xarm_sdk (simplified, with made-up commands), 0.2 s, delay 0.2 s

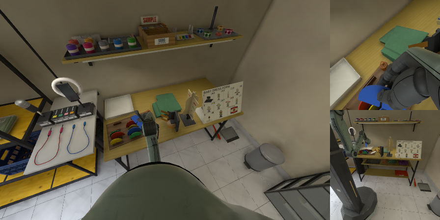R 599 85 1037, 43 66 -61, 67 -69 -28, 0, tips 19 48 148, 30 65 150, 6 65 150, -13 51 67. Base. Head -10 49. Camera 107 -13 1679, 64 -11 -76, -17 -99 0
arm.set_servo_cartesian([599.2, 85.0, 1037.1, -155.5, -47.6, 25.4])
arm.set_gripper_position(0)
arm.move_thumb(19.2, 47.8, 148.2)
arm.move_index(30.3, 65.3, 149.9)
arm.move_middle(6.4, 65.1, 149.5)
arm.move_ring(-13.5, 51.2, 67.1)
base.move(0.0, 0.0, 0.0)
head.move(-9.9, 49.2)

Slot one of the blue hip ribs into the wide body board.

arm.set_servo_cartesian([575.4, 15.5, 1046.9, -145.5, -46.4, 1.0])
arm.move_thumb(23.5, 80.0, 132.9)
arm.move_index(27.0, 48.6, 142.8)
arm.move_middle(6.3, 50.6, 141.3)
